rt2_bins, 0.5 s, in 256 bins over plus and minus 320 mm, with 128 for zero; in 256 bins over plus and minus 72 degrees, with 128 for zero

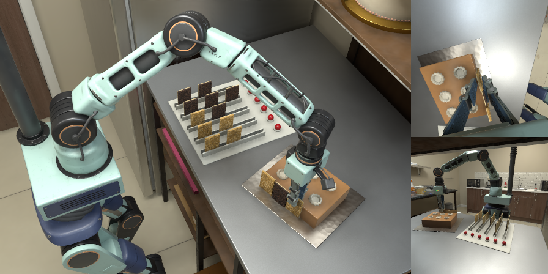R 514 -314 92, 0 1 -100, -95 -32 -1, 17. Base. Camera 6 -821 1140, 27 58 -77, 91 -42 1

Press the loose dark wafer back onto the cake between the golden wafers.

0 125 137 137 128 128 128 214 128 128 128
